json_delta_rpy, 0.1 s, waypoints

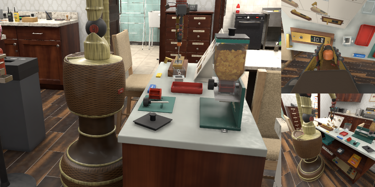R 492 212 1009, 0 0 -100, 47 -88 0, 31. Base. Camera 1109 -1416 1241, -45 83 -33, 88 48 0

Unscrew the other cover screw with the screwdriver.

{"arm": {"position": {"x": -0.3, "y": -3.4, "z": 0.0}, "rotation": {"roll": -0.1, "pitch": 0.0, "yaw": -40.9}, "grip": 0.00}, "base": {"forward": -0.1, "left": -0.1, "turn_left": 0.0}}
